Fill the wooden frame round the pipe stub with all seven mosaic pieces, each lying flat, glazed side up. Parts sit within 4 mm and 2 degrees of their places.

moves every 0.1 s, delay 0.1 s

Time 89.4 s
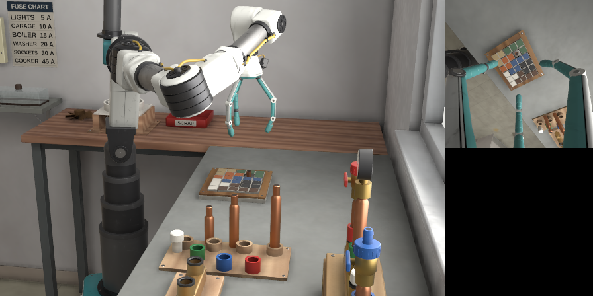C518 R517619661499600500537500407107t500440700i552530699m448530700e482576586

hold
hold
hold
hold
hold
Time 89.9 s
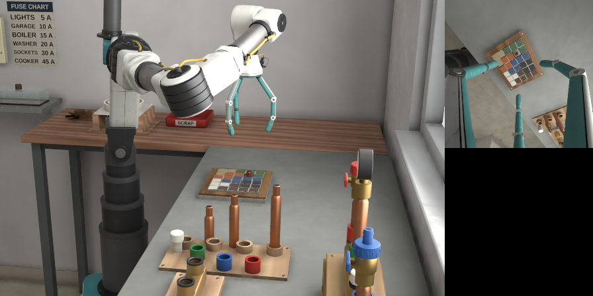C518 R517619661499600500537500407107t500440700i552530699m448530700e482576586

hold
hold
hold
hold
hold
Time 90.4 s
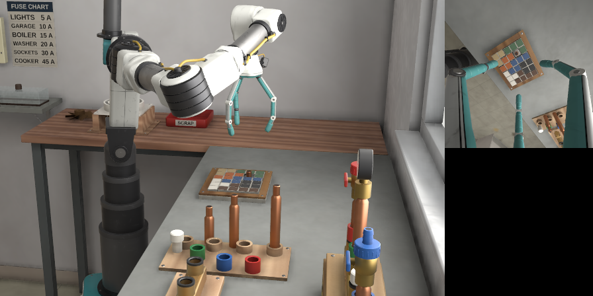C518 R517619661499600500537500407107t500440700i552530699m448530700e482576586

done
